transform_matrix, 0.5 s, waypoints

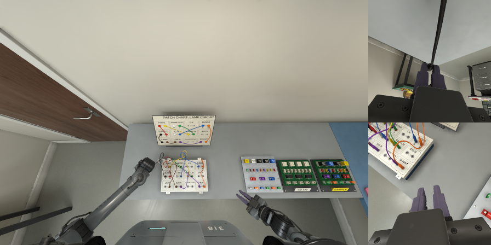R 84 -324 205, 45 46 -77, 71 -70 0, 17. L 180 308 122, -30 50 -81, -85 -52 0, 10. Base. Head 0 69. Camera 216 0 1016, 36 0 -93, 0 -100 0
right matrix: 0.538 0.713 0.450 0.084 0.544 -0.702 0.460 -0.324 0.644 -0.003 -0.765 0.205; gripper: 0.017
left matrix: 0.425 -0.853 -0.302 0.180 -0.694 -0.521 0.497 0.308 -0.582 -0.002 -0.814 0.122; gripper: 0.010
base: 0.000 0.000 0.000
head: -0.001 1.200

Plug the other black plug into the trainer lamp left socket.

right matrix: 0.539 0.712 0.450 0.084 0.544 -0.702 0.459 -0.324 0.643 -0.002 -0.766 0.205
left matrix: 0.730 -0.669 -0.142 0.132 -0.655 -0.744 0.136 0.233 -0.197 -0.007 -0.980 0.226; gripper: 0.000
